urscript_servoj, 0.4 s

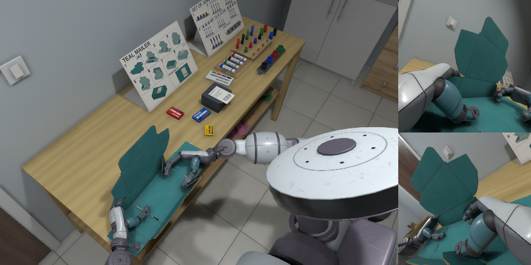R joints 30 48 -32 110 108 -21 9, 591 -95 815, -7 95 -31, 100 8 2, 65, tips 22 16 153, 30 101 154, 6 101 155. L joints 24 22 -8 104 89 -40 -12, 645 86 801, 11 -89 -45, -93 7 -37, 69, tips 36 -16 153, 30 -107 154, 6 -105 154. Torso joints 452. Base. Camera 155 358 1920, 36 -50 -79, -80 -61 2
servoj([0.5309, 0.8447, -0.5609, 1.9119, 1.8930, -0.3739, 0.1520]) # right
rq_move(116) # right
set_thumb([0.022, 0.016, 0.153]) # right
set_index([0.030, 0.101, 0.154]) # right
set_middle([0.006, 0.101, 0.155]) # right
servoj([0.4184, 0.3791, -0.1386, 1.8204, 1.5486, -0.6983, -0.2041]) # left
rq_move(106) # left
set_thumb([0.036, -0.016, 0.153]) # left
set_index([0.030, -0.107, 0.154]) # left
set_middle([0.006, -0.105, 0.154]) # left
set_torso([0.452])
set_base([0.000, 0.000, 0.0000])

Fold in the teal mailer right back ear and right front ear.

servoj([0.5615, 0.8414, -0.6095, 1.9189, 1.8443, -0.3401, 0.2036]) # right
rq_move(111) # right
set_thumb([0.022, 0.014, 0.153]) # right
servoj([0.4178, 0.3602, -0.1395, 1.7851, 1.5863, -0.7081, -0.2657]) # left
rq_move(93) # left
set_thumb([0.021, -0.009, 0.153]) # left
set_index([0.030, -0.103, 0.154]) # left
set_middle([0.006, -0.105, 0.155]) # left
set_base([0.000, 0.000, 0.0003])
